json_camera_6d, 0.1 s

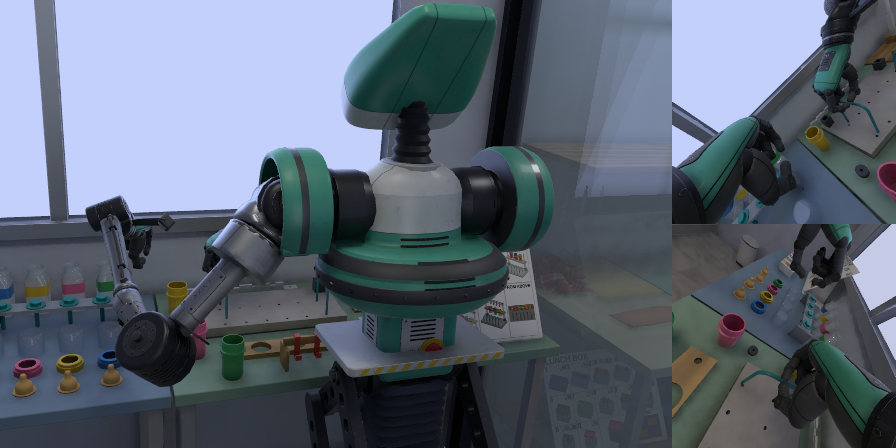R -267 129 1525, -5 95 31, -96 4 -28, 0, tips 17 37 106, 19 53 108, 6 45 63, -10 43 56, -22 42 51. L -415 79 1398, -6 81 58, -2 58 -81, 6, tips 18 -32 106, 18 -63 108, 7 -43 74, -10 -40 66, -21 -39 60. Base. Camera 724, 6 -95 -31
{"right": {"position": [-0.267, 0.129, 1.525], "rotation": [0.276, 0.309, -0.910, -0.960, 0.040, -0.278], "gripper": 0.000, "thumb": [0.017, 0.037, 0.106], "index": [0.019, 0.053, 0.108], "middle": [0.006, 0.045, 0.063], "ring": [-0.010, 0.043, 0.056], "little": [-0.022, 0.042, 0.051]}, "left": {"position": [-0.415, 0.079, 1.398], "rotation": [0.998, 0.059, 0.015, -0.022, 0.582, -0.813], "gripper": 0.006, "thumb": [0.018, -0.032, 0.106], "index": [0.018, -0.063, 0.108], "middle": [0.007, -0.043, 0.074], "ring": [-0.010, -0.040, 0.066], "little": [-0.021, -0.039, 0.060]}, "base": [0.000, 0.000, 0.000]}

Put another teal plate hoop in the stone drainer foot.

{"right": {"position": [-0.267, 0.131, 1.525], "rotation": [0.275, 0.312, -0.910, -0.960, 0.037, -0.277], "gripper": 0.000, "thumb": [0.018, 0.041, 0.104], "index": [0.020, 0.048, 0.105], "middle": [0.006, 0.044, 0.064], "ring": [-0.010, 0.042, 0.056], "little": [-0.021, 0.041, 0.052]}, "left": {"position": [-0.415, 0.079, 1.398], "rotation": [0.998, 0.059, 0.015, -0.022, 0.582, -0.813], "gripper": 0.006, "thumb": [0.018, -0.031, 0.106], "index": [0.018, -0.062, 0.108], "middle": [0.007, -0.044, 0.074], "ring": [-0.010, -0.040, 0.066], "little": [-0.021, -0.039, 0.060]}, "base": [0.000, 0.000, 0.000]}
